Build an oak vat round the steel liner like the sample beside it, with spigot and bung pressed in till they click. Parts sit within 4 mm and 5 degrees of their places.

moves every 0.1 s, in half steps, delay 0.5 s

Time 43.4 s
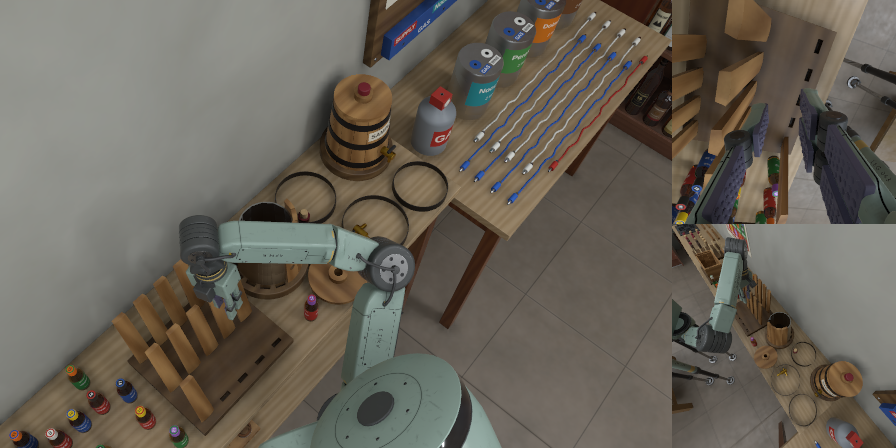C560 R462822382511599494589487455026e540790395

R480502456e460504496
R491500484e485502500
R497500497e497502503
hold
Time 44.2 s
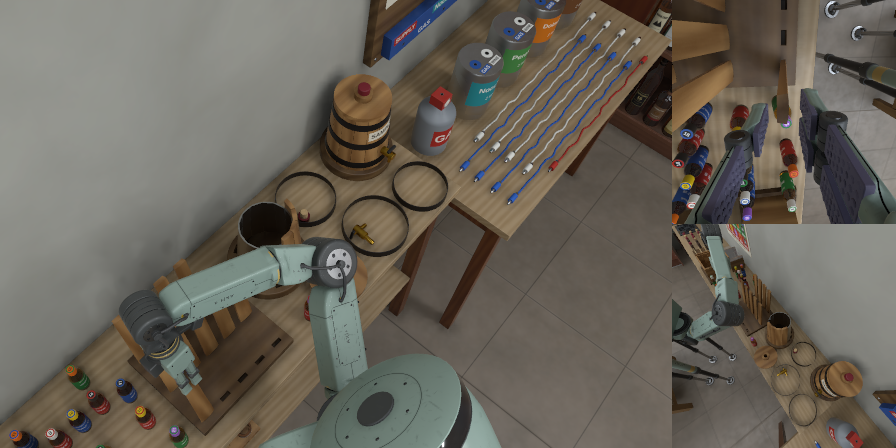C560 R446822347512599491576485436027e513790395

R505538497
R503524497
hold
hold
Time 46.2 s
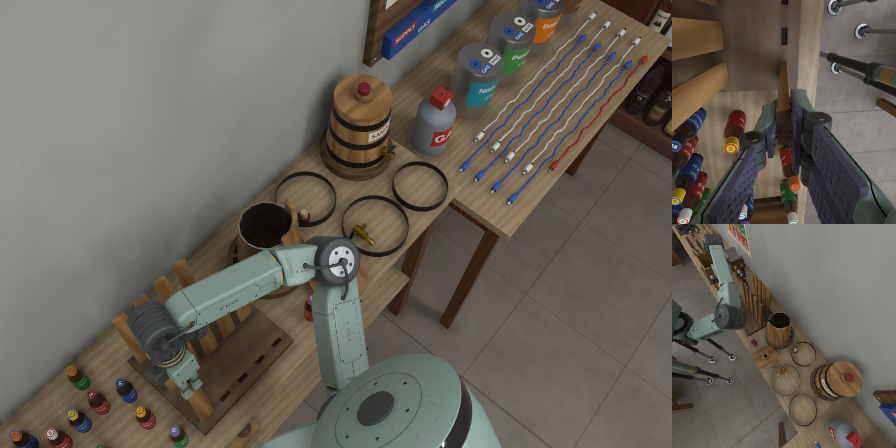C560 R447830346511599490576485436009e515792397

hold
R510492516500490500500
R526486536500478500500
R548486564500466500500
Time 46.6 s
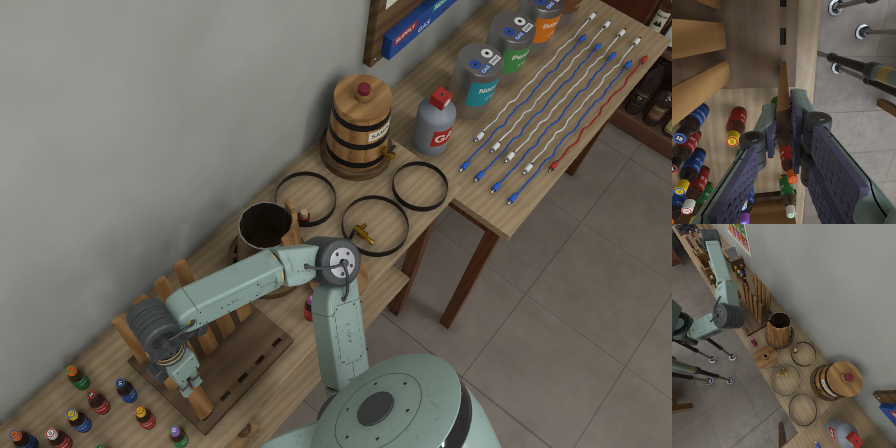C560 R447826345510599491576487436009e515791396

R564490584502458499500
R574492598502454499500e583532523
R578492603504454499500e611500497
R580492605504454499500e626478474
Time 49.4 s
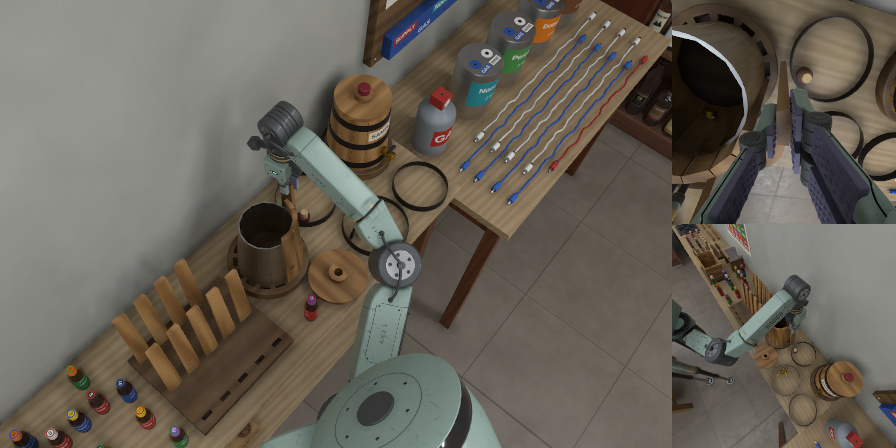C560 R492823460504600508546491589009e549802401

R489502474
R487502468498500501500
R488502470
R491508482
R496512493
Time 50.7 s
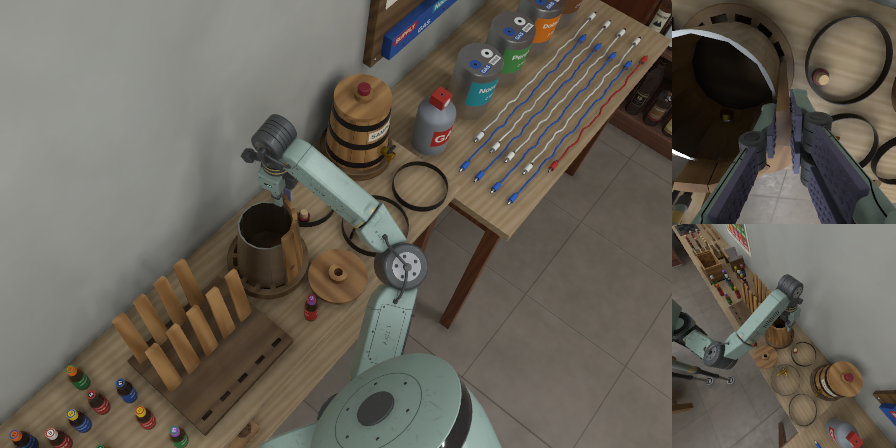C560 R489827454504600507546492589009e552804400

R500502500500500500517
hold
hold
hold
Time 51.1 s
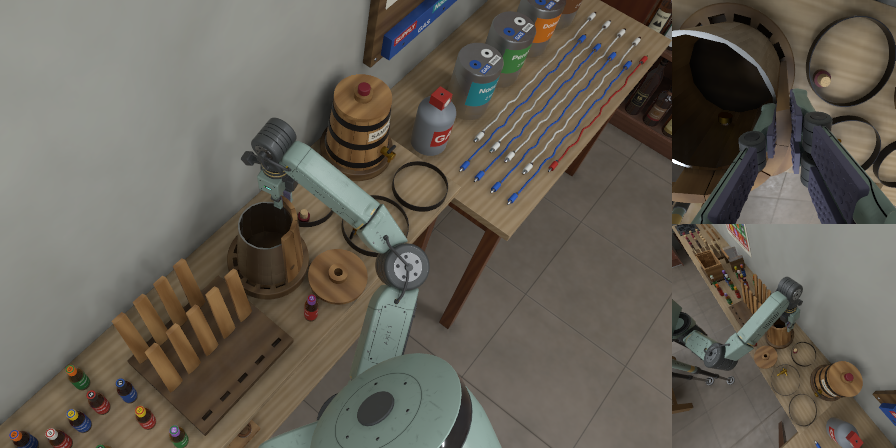C560 R488829454504600507546492588009e553804401

hold
hold
R500488500
R498468499
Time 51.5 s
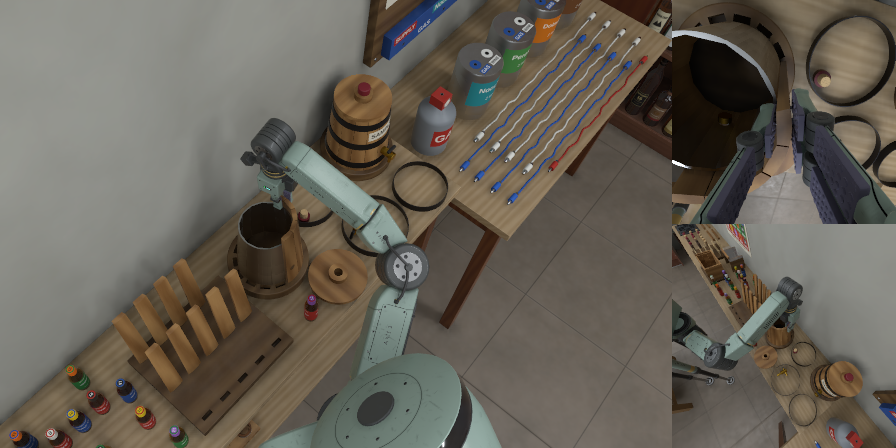C560 R488829454504600507546492588015e553804401

R496456493500502500500
R492460486500506500500
R486476473500524500500
R476490459500552500500
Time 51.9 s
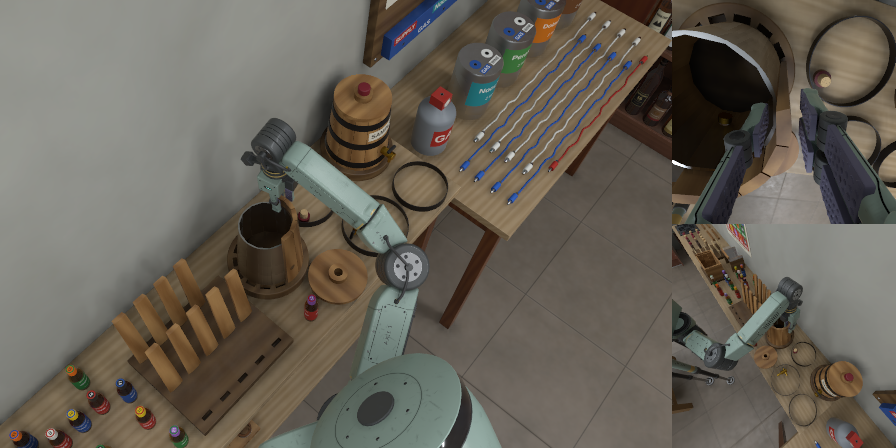C560 R488829454504600507546492589027e553805401

R468502444498580499500
R463508433498600499500
R459514426497612497500
R459514426497616497500
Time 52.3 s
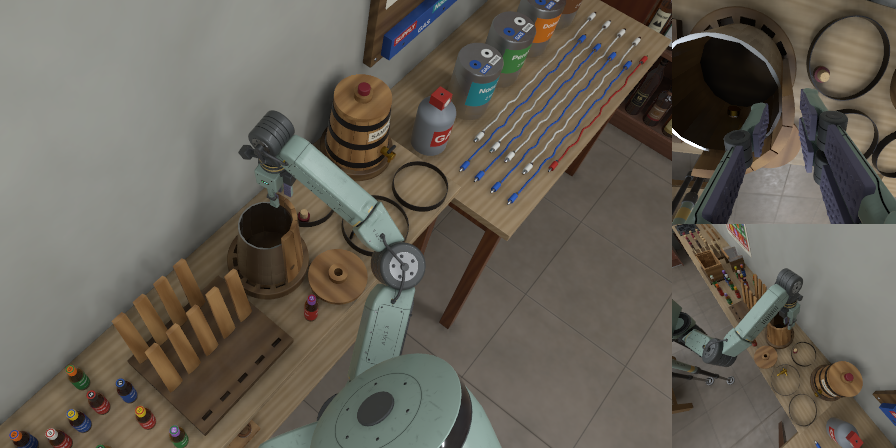C560 R487821452504600507549492587027e550801400

R459510424497614497500e485478490
R458504420497614497500e485490498
R454500413497602497500e484498502
R449496404497584497500e482500503
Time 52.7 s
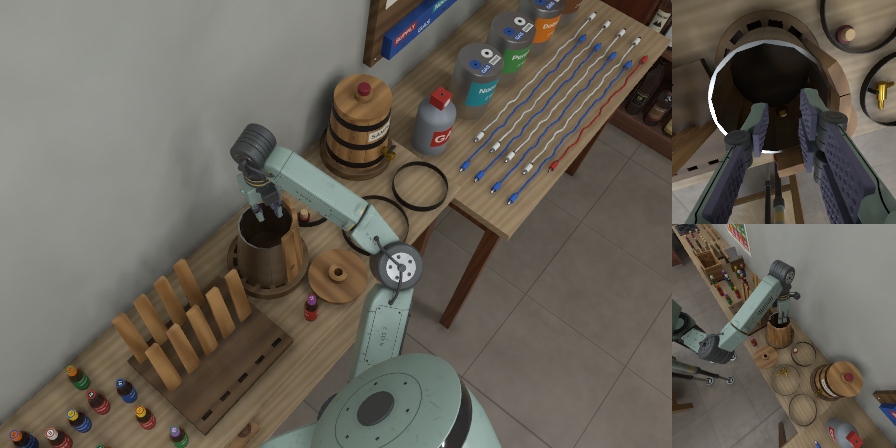C560 R481822440508600503589492544026e548796397

R452492405499560496500e480500503
R464492427499532498500e481500505
R478496458e486500504
R491500482500502500500e492502502
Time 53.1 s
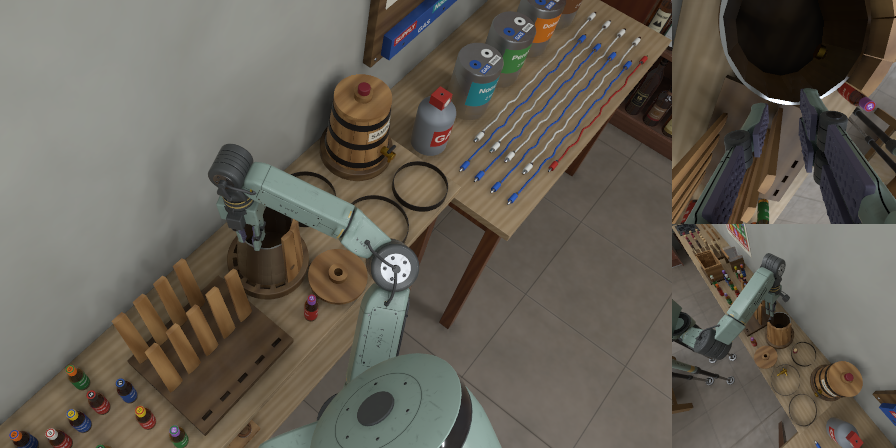C560 R472823424510599494594489467027e546792395

Re498502501
hold
hold
hold
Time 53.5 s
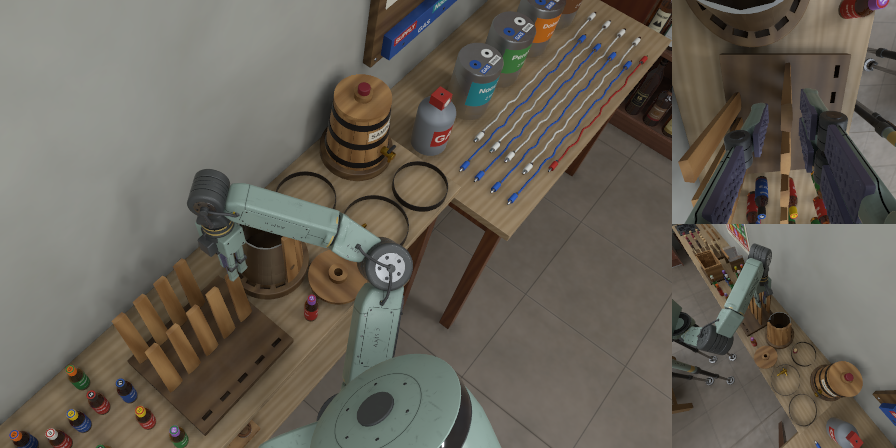C560 R463822407509599491576487436027e542791395

R502516499499500498494e502520514
R503532497e503538526
R505542497499498498500e506536523
R505538495499498498500e508522512
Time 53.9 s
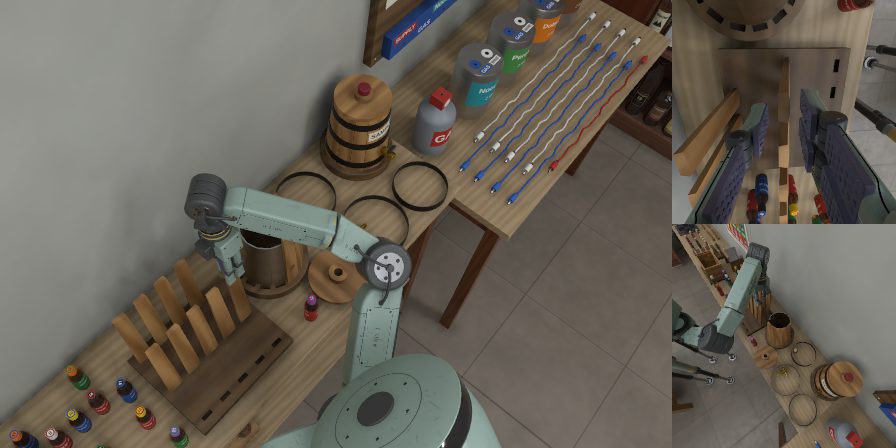C560 R463822406509599491576487436027e541791395

R503524495499500498500
hold
hold
R500500500500500500479
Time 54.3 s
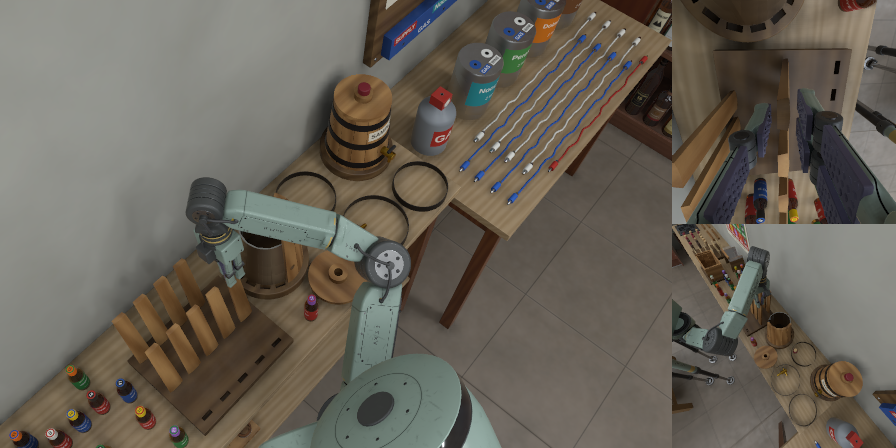C560 R463828405510599491576486436021e542797399

hold
hold
hold
hold
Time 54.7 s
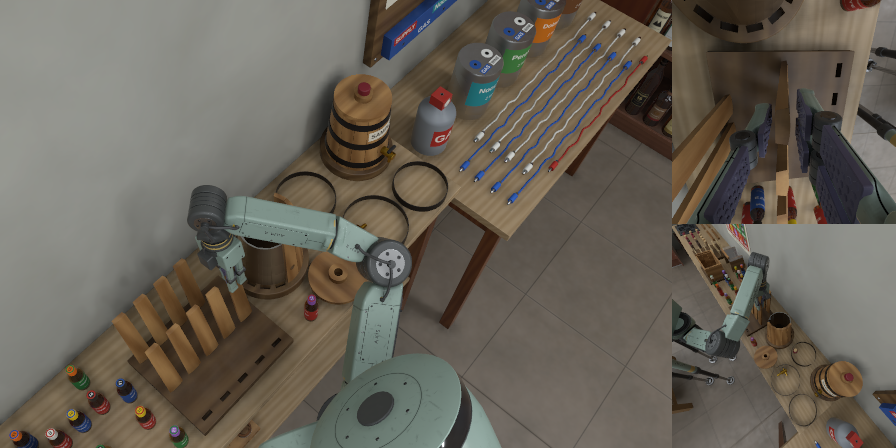C560 R464831405511599491576486436021e542798400

hold
hold
hold
R502498499
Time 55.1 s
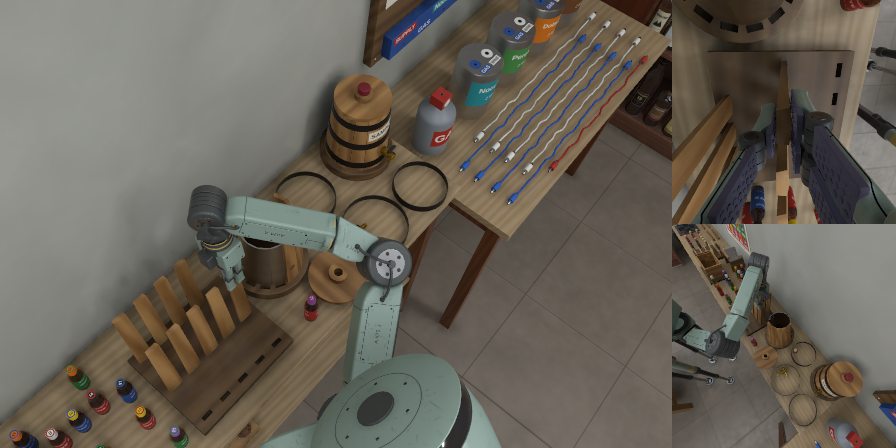C560 R464831405511599491576486436010e542798400

R502490499
R502480499
R502476499500500500500
R501478498501500502500
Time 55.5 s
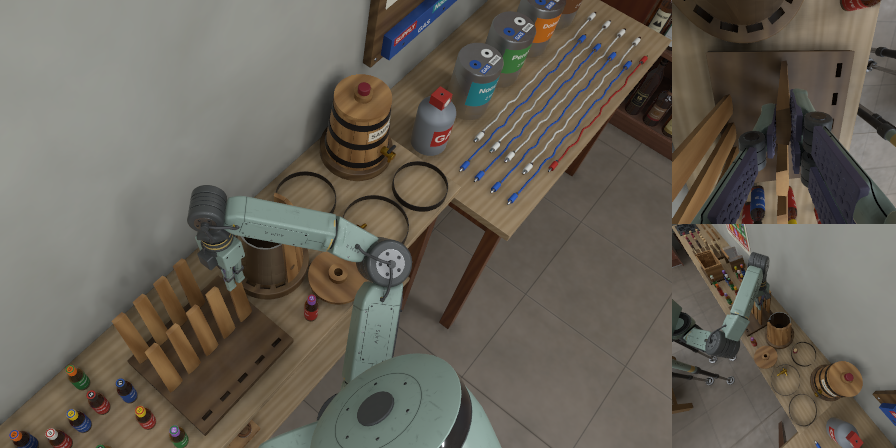C560 R464831405511599491576486436010e542798400

R501486498
hold
hold
hold
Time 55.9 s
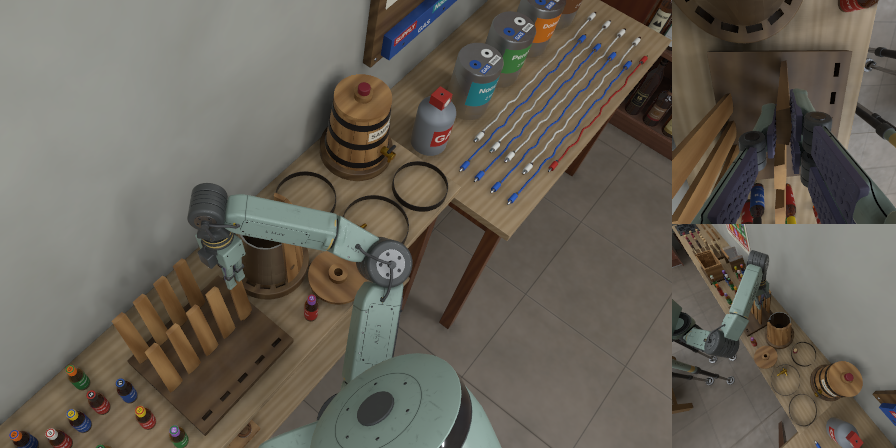C560 R464828405511599491576486436009e542797399

R514492505500486500500
R532486510500470500500
R566486522502450499500e552496484
R596488532502432499500e580486466
R613490544500418500500e594486456
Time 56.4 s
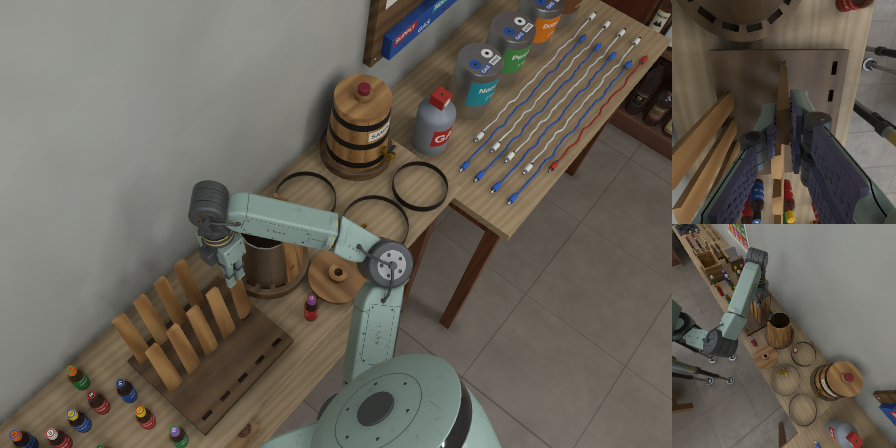C560 R464826404510599491576487436009e542796398

R615492556500408500500e592494456
R609494572500402500500e577502463
R596494586499398498500e559512474
R573496600499396498500e531520494
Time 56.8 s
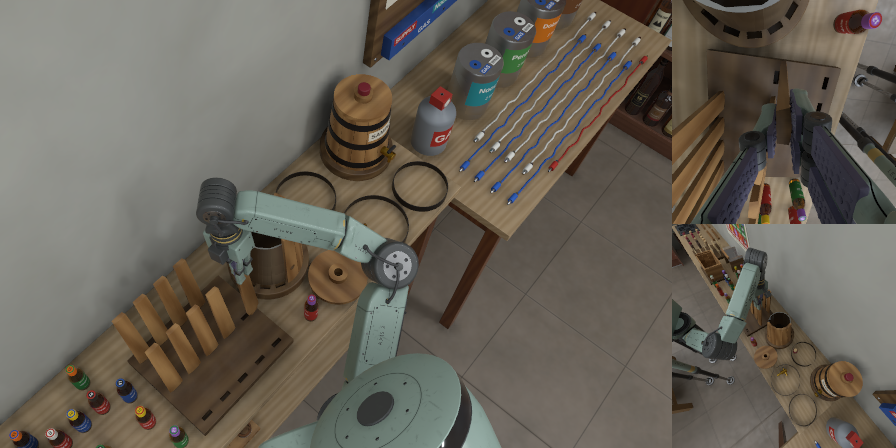C560 R473824407512599495590487458009e552795395

R549496611499396498500e508526512
R520498621500398500500e480530532
R497500625500400500500e454530546
R468502620500410500500
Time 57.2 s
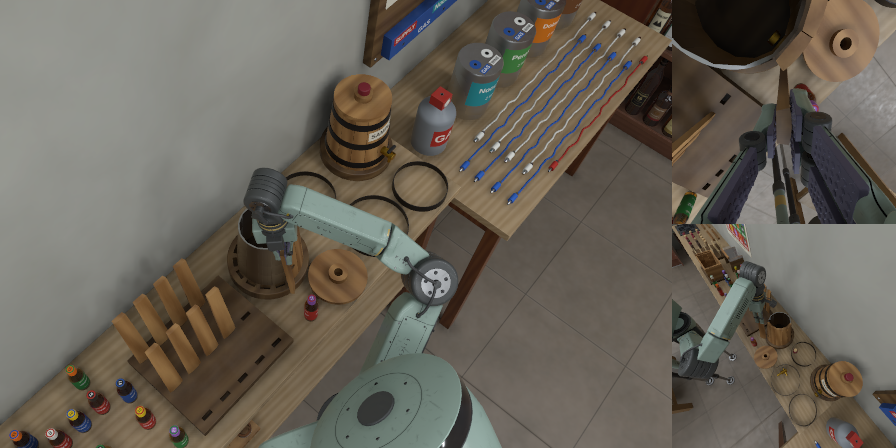C560 R494822418512599502598488513009e566795389

R444504606500422500500
R416506572501442502500
R398508544501456502500
R404508520501472502500
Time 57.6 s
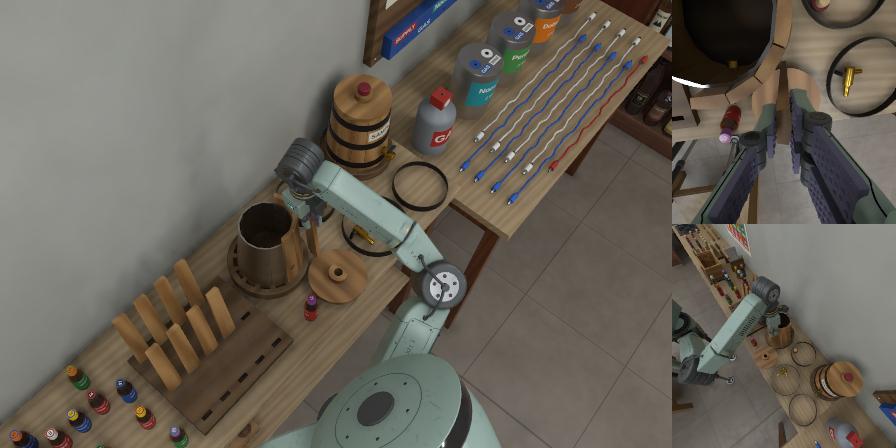C560 R506821440508599508565489576009e568800391

R426506503
R460502498501498502500
R483500498
hold
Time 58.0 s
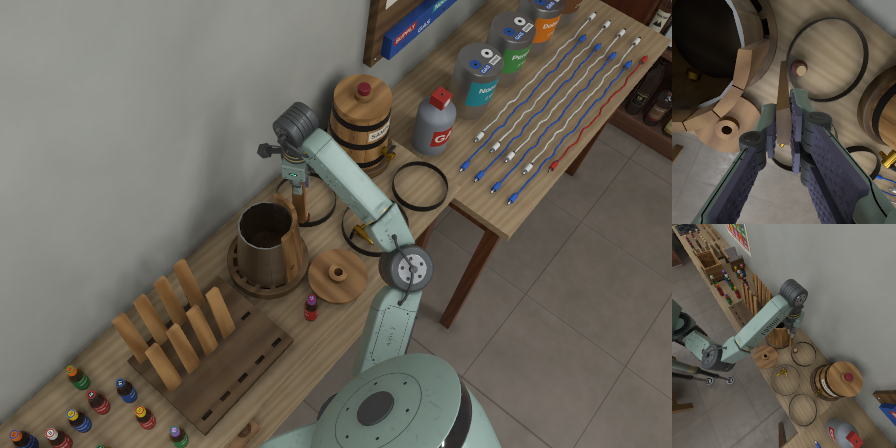C560 R496822461502600508515491598009e552804400

hold
R498500486
R498502471
R501502465500498500500
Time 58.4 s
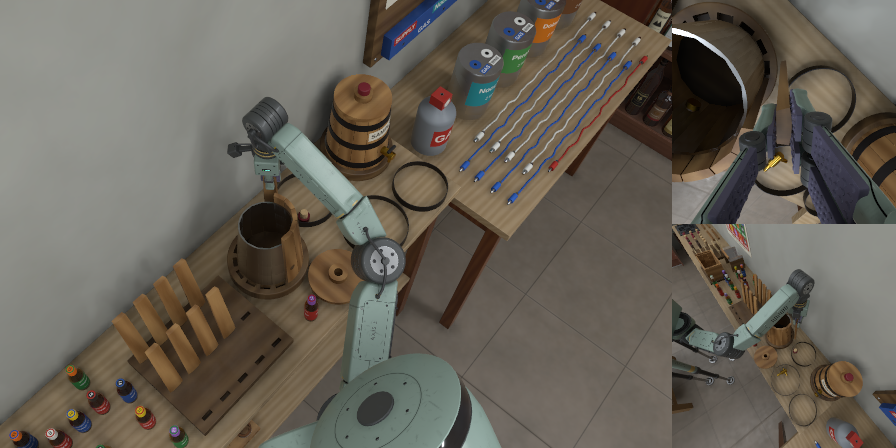C560 R482823463501600509503491600009e540804403

R502502468
R501506481
R500512492
R499516498
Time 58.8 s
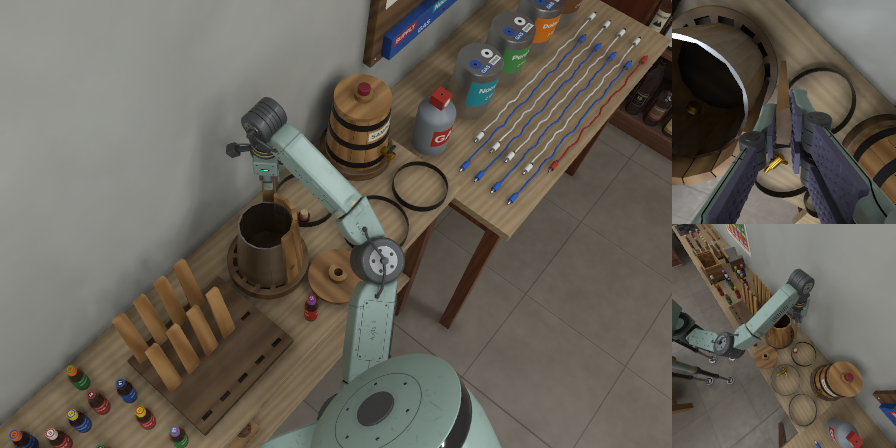C560 R481823462500600509503491600009e540804403

R500518500
R500518500
R498516501
R498510501
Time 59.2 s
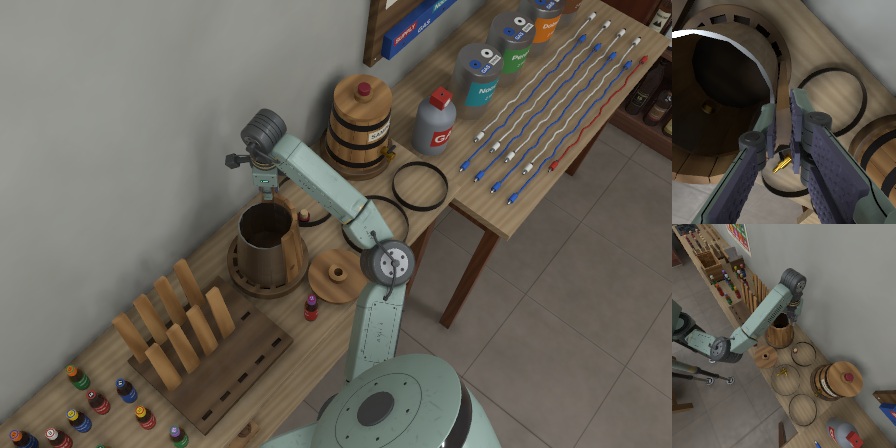C560 R481824456500600509502491600009e545805403

hold
hold
hold
R500502500498500501517
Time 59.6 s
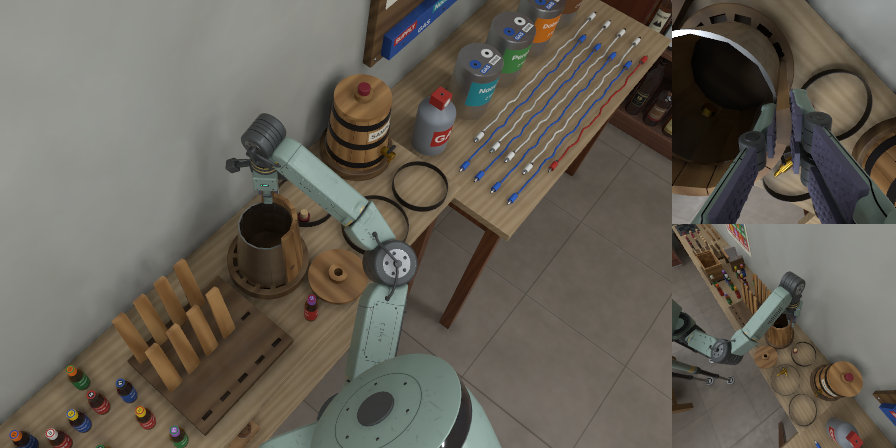C560 R481828456500600508502492600009e547806403

hold
hold
hold
hold
hold
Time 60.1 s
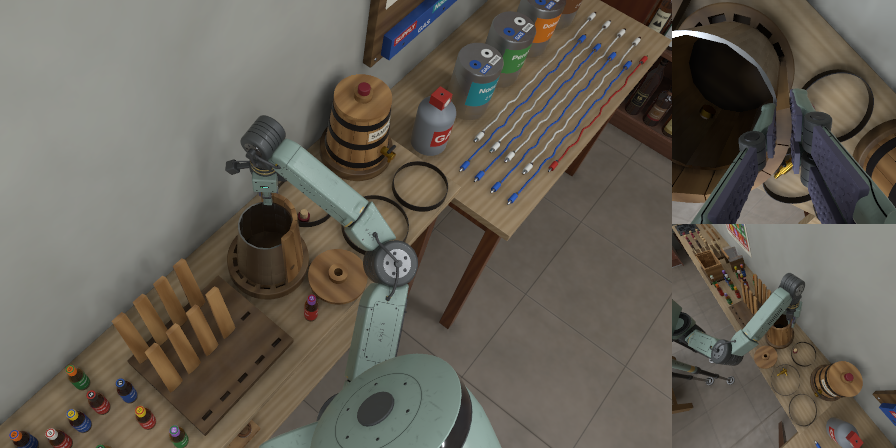C560 R481829456501600509502491600009e547807403

R500490500
R499472498
R498460492
R494460487502502499500
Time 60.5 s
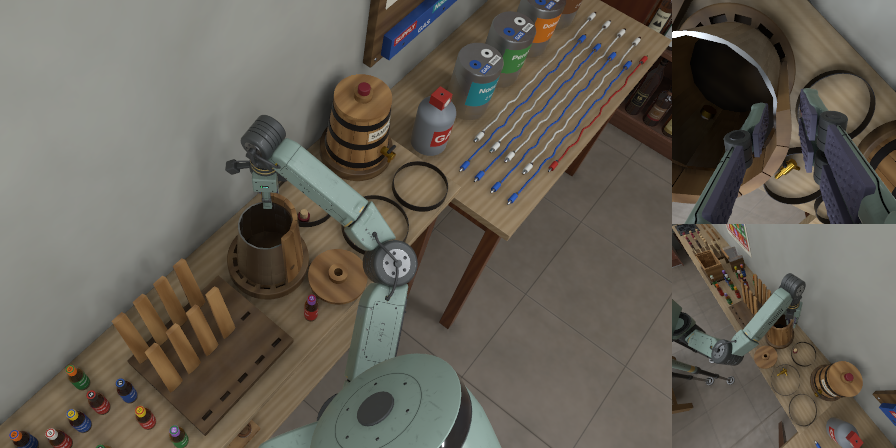C560 R481829456500600508502492600026e547807404

R490472480502516499500
R486484471500536500500
R478498458500562500500
R472506443500586500500
